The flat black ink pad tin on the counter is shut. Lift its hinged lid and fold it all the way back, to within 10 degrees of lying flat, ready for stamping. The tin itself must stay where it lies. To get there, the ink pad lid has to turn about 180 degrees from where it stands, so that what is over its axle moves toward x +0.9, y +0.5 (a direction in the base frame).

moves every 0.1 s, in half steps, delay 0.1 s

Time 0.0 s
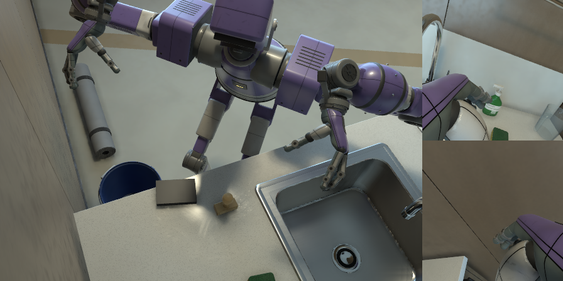C557 R441711430538562431408529475096t515488623i521606624m504606625r487607622e421728515 L568703366435557450441503580096t515512623i521394624m504394625r487393622e652710417

hold
Lt507496501i500497499m500499500
Lt537474501i501491496m500491499r500496499
Lt557443487i503475486m500478495r499487495
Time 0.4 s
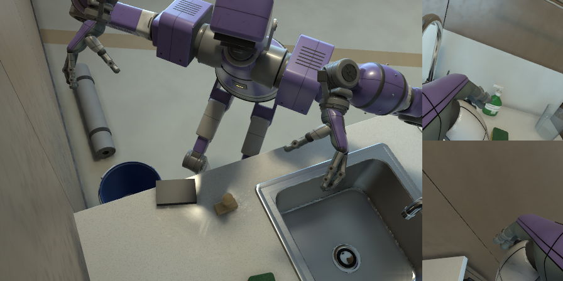C557 R441711430538562431408529475096t515488623i521606624m504606625r487607622e421728515 L568703366435557450441503580096t521509624i521393624m504393625r487393622e652710417

Lt548419466i505470479m500462483r497472485
Lt508414454i504473478m500466480r496470480
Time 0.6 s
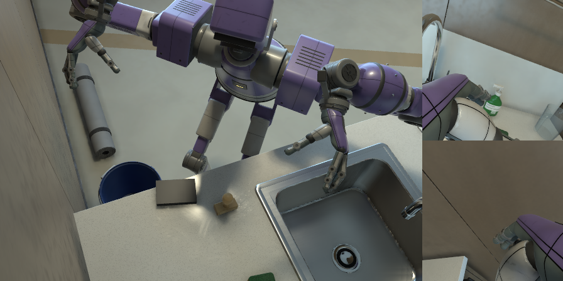C557 R441711430538562431408529475096t515488623i521606624m504606625r487607622e421728515 L568703366435557450441503580080t566472618i523378616m504376622r487383618e652710417

Lt485441465i503485485m501479484
Li501495495r498491492
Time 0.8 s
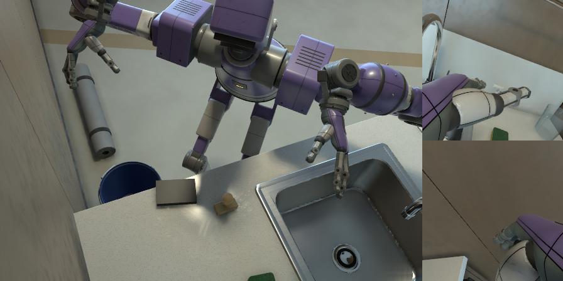C557 R441711430538562431408529475096t515488623i521606624m504606625r487607622e421728515 L568703366435557450441503580042t575414584i526362604m504352607r484362604e652710417

Lt489492497i501497497m500500499
Lt494502506i501507506m500524516r500512510
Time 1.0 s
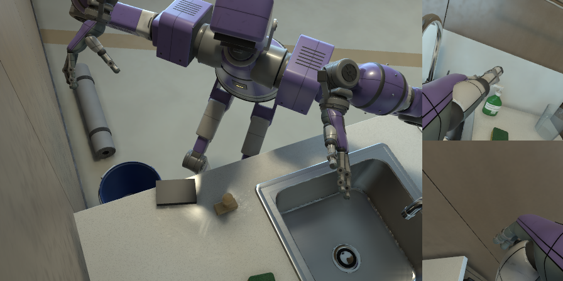C557 R441711430538562431408529475096t515488623i521606624m504606625r487607622e421728515 L568703366435557449441503580030t561400576i526360602m505348603r483357600e652710417

Lt491511513i502518514m500580518r503557522
Lt484517516i502524517m501605478r506597495
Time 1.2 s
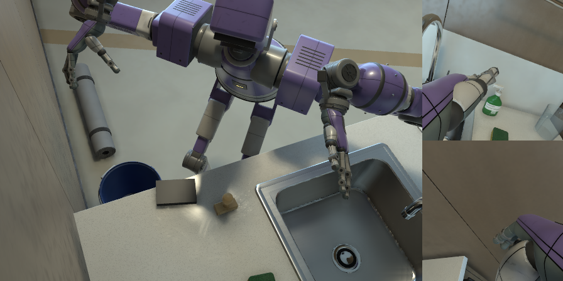C557 R441711430538562431408529475096t515488623i521606624m504606625r487607622e421728515 L568703366435557449441503580021t557401580i527364605m504365616r483366608e652710417

Lt478518512i502516510m501577442r506586452
Lt482509504i501511505r502543440
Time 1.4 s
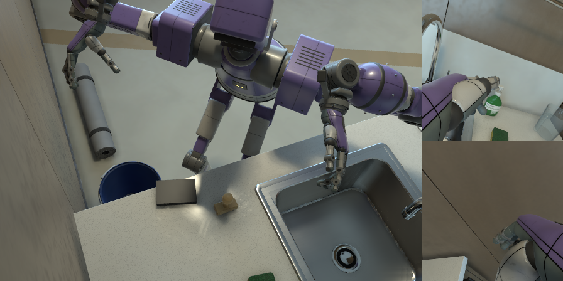C557 R441711430538562431408529475096t515488623i521606624m504606625r487607622e421728515 L568703366435557450441503580000t546412592i529380617m505449604r489442611e652710417

Lt491505501i500508503
Lt498503500m500500494
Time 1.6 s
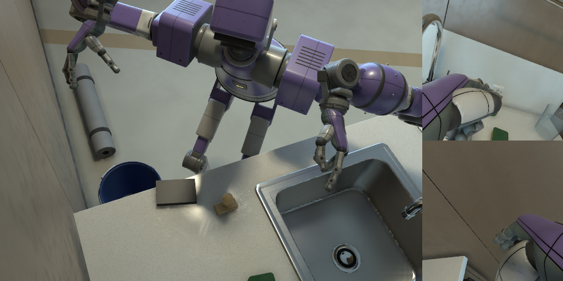C557 R441711430538562431408529475096t515488623i521606624m504606625r487607622e421728515 L568703366435557450441503580000t533419594i529387619m505461568r490464565e652710417

Lt501503502m500499497r500499496
R495514491502496499500t500505501i500495501m500495500r500495500 L496506502500506496500t500503501
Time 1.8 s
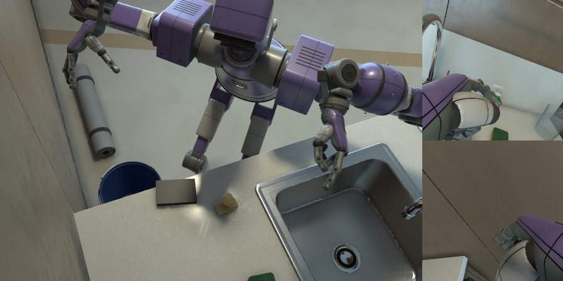C557 R441711430538562431408529475096t515488623i521606624m504606625r487607622e421728515 L568703366435557449441503580000t533420594i529390621m505460565r490463560e652710417

R490536476503490501500 L488516504503514489500t500501500r500499499
R484556465504484500500t500504501i500495501m500495500r500495500 L482528505505520484500
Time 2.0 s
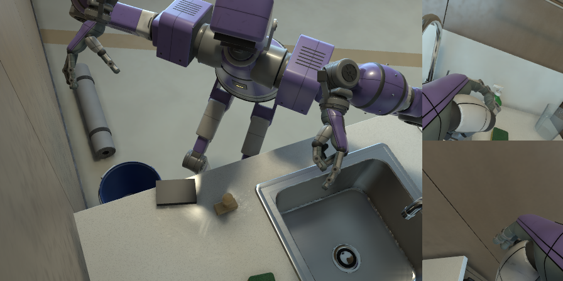C557 R441713429539562432408529473096t515491624i521602625m504603625r488603622e421731515 L568703367435558451443505582000t533422595i529390621m505460564r490462558e652711417

R482566457507480501500t500505501m500499500r500497500 L479534507505526479500
R486566456505478502500t500513502i500493501m500497500 L478534509504528478500
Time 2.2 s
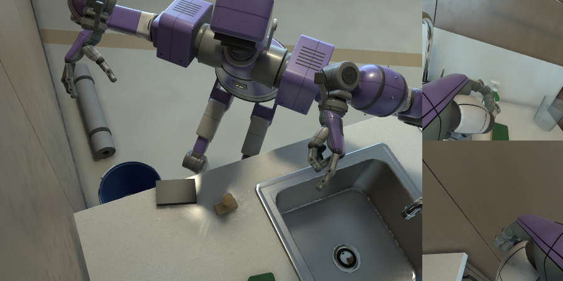C557 R439719425544563436410530468092t515493624i521600626m504601625r488601622e421735514 L566707367435563458450506586000t533422595i529390621m505460564r490462558e652711417

R490562455506474503500t500503501i500499500m500499500 L478536509506530477500
R503556453505472506500t500508501i500496501m500496500 L476536510506530477500
